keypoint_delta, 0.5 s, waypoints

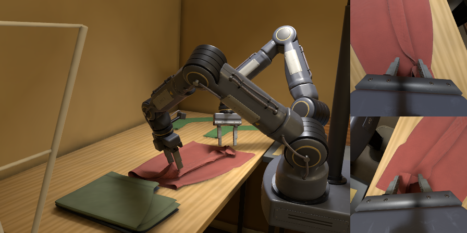R 228 445 1410, 2 93 -37, -100 0 -5, 50. L 13 452 1187, 31 93 20, 54 0 -84, 49. Base. Camera 507, 1 23 97, 100 -3 0

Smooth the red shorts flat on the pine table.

R496504497504498502513506510 L499501493499501504495500501
